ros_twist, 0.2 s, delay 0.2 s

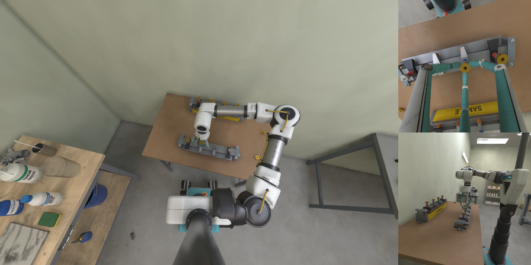R 399 -16 108, 0 0 -100, 82 57 0, 21, tips 0 -16 198, 16 8 199, -13 9 199. Base. Camera 60 -5 1025, 41 1 -91, 2 -100 0

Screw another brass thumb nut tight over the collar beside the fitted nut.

twist: {linear: {x: -0.003, y: 0.000, z: -0.001}, angular: {x: 0.01, y: 0.00, z: -2.18}}
gripper: {position: 0.006}
thumb: {thumb_x: 0.000, thumb_y: 0.000, thumb_z: 0.000}
index: {index_x: 0.000, index_y: 0.000, index_z: 0.000}
middle: {middle_x: 0.000, middle_y: 0.000, middle_z: 0.000}
cmd_vel: {linear: {x: 0.000, y: 0.000}, angular: {z: 0.00}}
